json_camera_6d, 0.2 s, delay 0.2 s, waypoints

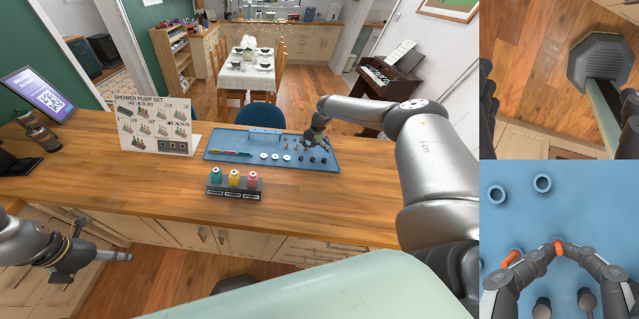R 379 -78 886, 14 42 90, 96 17 -23, 4, tips 0 -12 145, 23 102 129, 0 10 147, -23 102 130. L -405 305 465, 0 66 75, 98 -16 15, 126, tips 0 76 145, 23 -74 147, 0 -74 147, -23 -74 147. Base. Camera 1589, 0 -67 -75
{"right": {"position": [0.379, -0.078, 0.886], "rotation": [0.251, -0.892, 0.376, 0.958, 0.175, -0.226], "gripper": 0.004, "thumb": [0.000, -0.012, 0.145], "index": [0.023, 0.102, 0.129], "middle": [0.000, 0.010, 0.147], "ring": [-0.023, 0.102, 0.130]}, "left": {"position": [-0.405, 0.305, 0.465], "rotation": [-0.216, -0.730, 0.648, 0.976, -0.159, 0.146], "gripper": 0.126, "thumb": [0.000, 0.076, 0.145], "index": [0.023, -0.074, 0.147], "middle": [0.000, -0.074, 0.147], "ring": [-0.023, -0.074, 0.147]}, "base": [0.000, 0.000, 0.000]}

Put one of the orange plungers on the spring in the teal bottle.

{"right": {"position": [0.379, -0.081, 0.884], "rotation": [0.251, -0.892, 0.377, 0.958, 0.174, -0.226], "gripper": 0.000, "thumb": [0.000, -0.003, 0.141], "index": [0.023, 0.096, 0.134], "middle": [0.000, -0.004, 0.140], "ring": [-0.023, 0.096, 0.135]}, "left": {"position": [-0.406, 0.305, 0.465], "rotation": [-0.216, -0.728, 0.650, 0.976, -0.160, 0.145], "gripper": 0.126, "thumb": [0.000, 0.076, 0.145], "index": [0.023, -0.074, 0.147], "middle": [0.000, -0.074, 0.147], "ring": [-0.023, -0.074, 0.147]}, "base": [0.000, 0.000, 0.001]}
